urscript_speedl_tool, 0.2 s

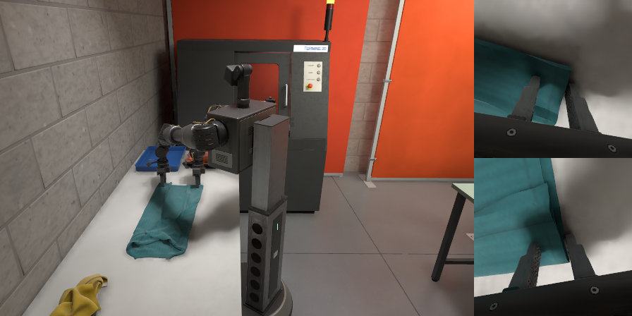R -232 918 1747, 0 99 -15, 4 15 99, 35. L -448 919 1763, 0 99 -13, 2 13 99, 35. Base. Camera 934, 0 39 92, 100 -1 0

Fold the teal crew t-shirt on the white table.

speedl(in_tool([0.002, -0.014, -0.002, 0.11, 0.02, 0.01]), a=5) # right
rq_move(198) # right
speedl(in_tool([-0.002, -0.015, -0.003, 0.08, 0.00, 0.00]), a=5) # left
rq_move(198) # left
set_base([0.000, 0.000, 0.00])
